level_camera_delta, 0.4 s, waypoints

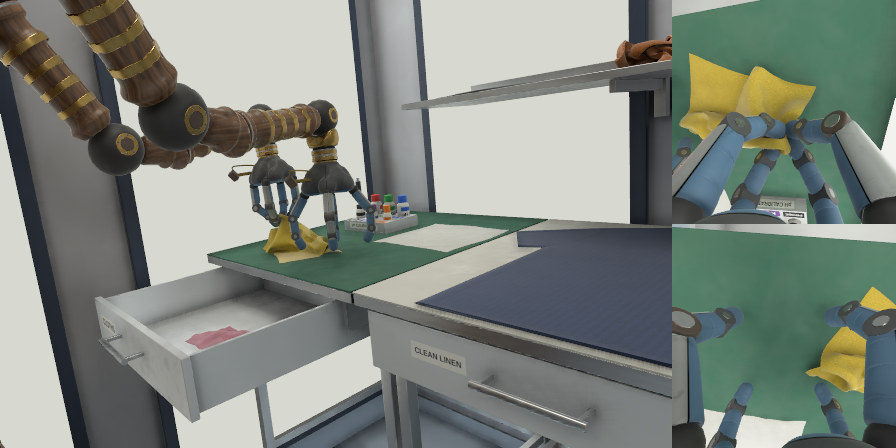R -29 232 1140, 1 100 -9, 2 8 100, 135, tips 0 -77 179, 77 0 179, 0 77 179, -77 0 179. L -175 209 1342, 8 99 -9, -97 9 20, 5, tips 0 14 174, 12 2 173, -1 -10 173, -9 1 172. Base. Camera 1083, -2 17 99, 99 11 0

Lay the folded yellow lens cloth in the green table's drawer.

R491516496500501500505t500498500i502500500m500503500r498500500 L500500500500500500495t500487492i480498486m501520487r518499488 B500500500
